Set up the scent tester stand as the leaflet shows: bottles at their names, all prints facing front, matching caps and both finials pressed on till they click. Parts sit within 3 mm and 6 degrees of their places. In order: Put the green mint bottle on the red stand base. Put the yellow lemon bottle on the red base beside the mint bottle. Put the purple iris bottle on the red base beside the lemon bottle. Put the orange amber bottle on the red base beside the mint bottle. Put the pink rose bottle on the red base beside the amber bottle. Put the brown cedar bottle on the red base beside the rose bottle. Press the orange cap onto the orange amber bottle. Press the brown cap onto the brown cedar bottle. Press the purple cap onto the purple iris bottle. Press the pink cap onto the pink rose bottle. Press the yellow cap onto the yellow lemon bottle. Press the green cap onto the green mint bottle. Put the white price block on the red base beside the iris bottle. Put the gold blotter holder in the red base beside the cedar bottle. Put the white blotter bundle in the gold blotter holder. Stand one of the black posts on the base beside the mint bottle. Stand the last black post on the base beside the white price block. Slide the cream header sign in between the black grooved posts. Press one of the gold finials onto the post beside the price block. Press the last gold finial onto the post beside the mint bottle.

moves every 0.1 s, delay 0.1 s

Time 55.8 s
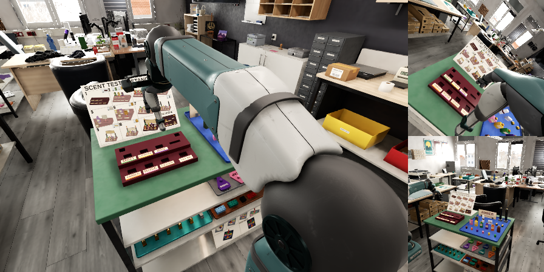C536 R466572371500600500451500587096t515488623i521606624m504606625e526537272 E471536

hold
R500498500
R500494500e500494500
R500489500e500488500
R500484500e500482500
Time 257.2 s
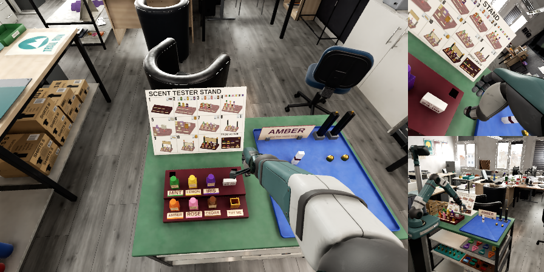C553 R543665339501600499507501600038t514520624i521573625m504573625e538552245 E587553

R519496538501504501500
R514497528
R508498515501501500500
hold
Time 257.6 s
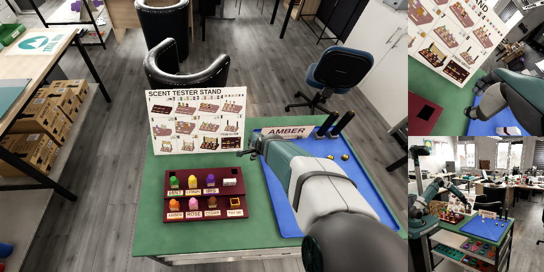C553 R550664354500600500512500599038t514520624i521573625m504573625e541560253 E587553

R501499500
hold
hold
B507500500
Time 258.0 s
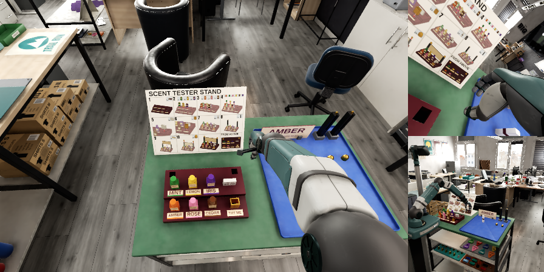C553 R550664354500600500512500599038t514520624i521573625m504573625e541561253 E587553

B520500500
B535500501
B547500502
B556500503
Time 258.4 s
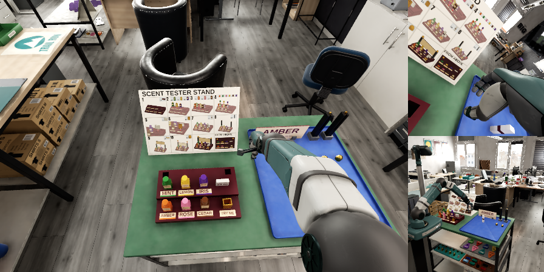C553 R550664354501600500512500599038t514520624i521573625m504573625e541561253 E587553

B562500504
B564500504
B562500504
B556500503
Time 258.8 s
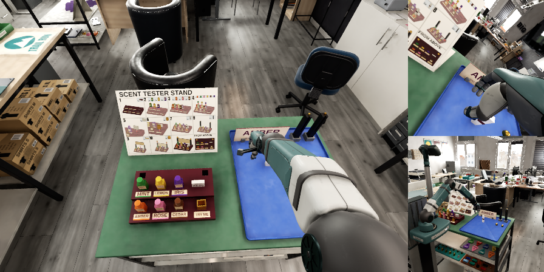C553 R550664354500600500512500599038t514520624i521573625m504573625e541561253 E587553

B547500502
B536500502
B522500501
hold
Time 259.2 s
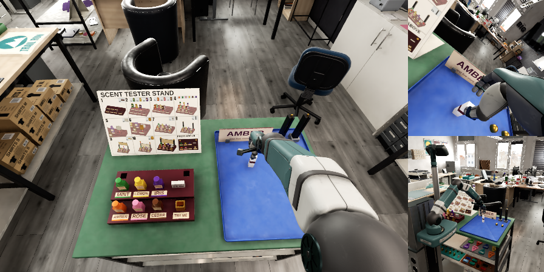C553 R550664354500600500512500599038t514520624i521573625m504573625e539561253 E587553

hold
hold
hold
hold
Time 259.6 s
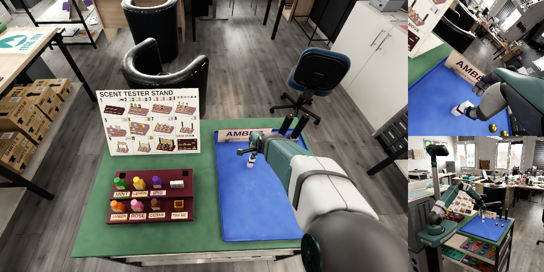C553 R550664354500600500512500599038t514520624i521573625m504573625e541561253 E587553

hold
hold
R503510499500499499500t501506500i500496500m500495500
R505519498500497497500
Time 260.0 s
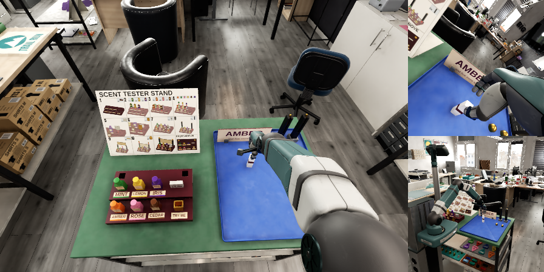C553 R550664354501600500512500599038t514520624i521573625m504573625e541561253 E587553

R504525498i500496500m500495500
R501523499i500499500m500499500
R500515499t500506499i500496500m500499500
Rt500501500i500499500
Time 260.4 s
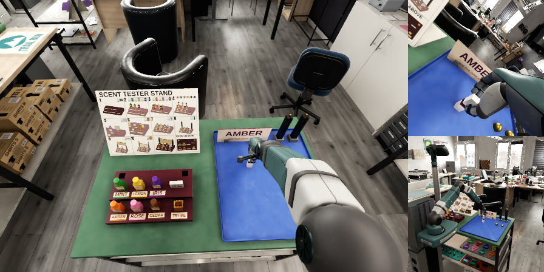C553 R551674354503600500509500600026t515527624i521569625m504568625e542565257 E587553

Rt500505499i500496499m500497499
Rt500498500i501500500m500499500
Rt500503500i500496500m500496500
Rm500496501
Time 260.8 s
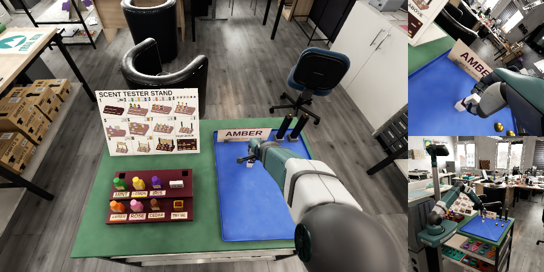C553 R551674354503600500509500600022t515529624i521566625m504566625e542565257 E587553

Ri500496500m500495500
Rt500503500i500496500m500495500
Ri500496501m500495500
Rt500503500i500496500m500495500
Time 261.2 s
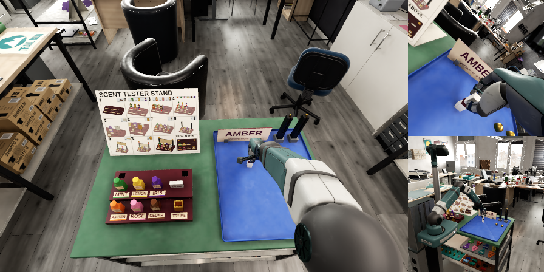C553 R551674354503600500509500600014t516532624i521561625m504561625e542565257 E587553

Rt499498500i500494500m500499500
Rt500503499i500497499m500499499
Rt500508497i500496498m500498498
Rt501514496i499495497m500497498
